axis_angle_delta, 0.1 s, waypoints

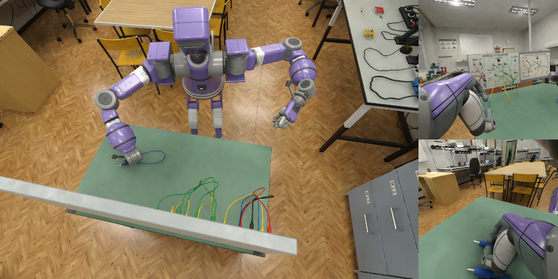R 411 -452 4, 13 -55 -83, -99 -7 -11, 0, tips 18 35 106, 19 56 108, 7 44 64, -10 42 56. L 376 342 233, 22 -63 -75, -88 20 -42, 10, tips 18 -29 106, 18 -64 108, 7 -43 74, -10 -40 66. Base. Camera 886 68 1018, -49 -3 -87, 1 100 -4

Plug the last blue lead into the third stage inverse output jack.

right position: 0.0 0.0 2.8; rotation: -0.34 0.77 -0.54 0.6; thumb: 0.1 1.1 -0.6; index: 0.2 -1.1 -0.7; middle: 0.0 0.1 -0.1; ring: 0.0 0.1 0.0
left position: 0.0 0.0 0.0; gripper: 1.0; thumb: 0.0 0.0 0.1; index: 0.0 0.0 0.0; middle: 0.0 0.0 0.0; ring: 0.0 0.0 0.0
base: 0.0 0.0 0.0
